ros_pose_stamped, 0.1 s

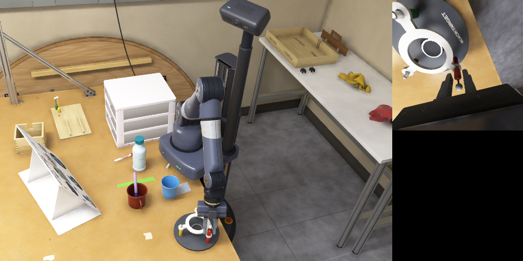R 295 438 85, 22 27 -94, -78 62 0, 26. Base. Camera 1075 1097 1407, -54 -56 -63, -76 64 9
pose: {position: {x: 0.2947, y: 0.4380, z: 0.0847}, orientation: {x: -0.428, y: 0.886, z: 0.076, w: 0.160}}
gripper: {position: 0.0258}
base: {forward: 0.0000, left: 0.0000, turn_left: 0.000}

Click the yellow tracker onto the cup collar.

pose: {position: {x: 0.2934, y: 0.4367, z: 0.0929}, orientation: {x: -0.428, y: 0.886, z: 0.075, w: 0.160}}
